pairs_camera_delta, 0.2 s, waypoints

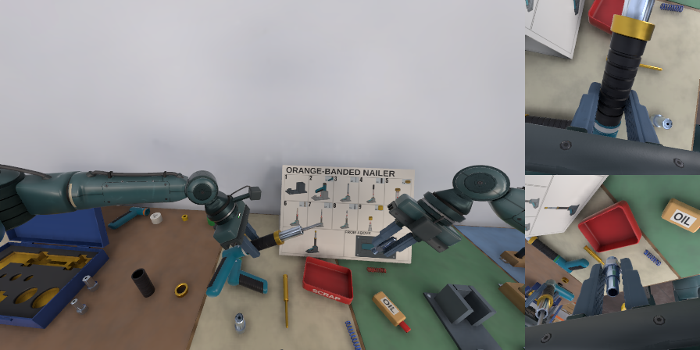R 284 167 413, -50 73 47, 71 65 -27, 21. L -18 184 451, 52 76 38, -9 50 -86, 29. Base. Camera 530, 0 -87 -50

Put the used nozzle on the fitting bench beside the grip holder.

R: position x=+44 y=+32 z=+16 rotation rx=-5.5 ry=+15.0 rz=-4.0 grip=-21 | L: position x=+0 y=-1 z=-1 rotation rx=-0.1 ry=+0.0 rz=+0.1 grip=-28 | base forward=+0 left=+0 turn_left=+0.0
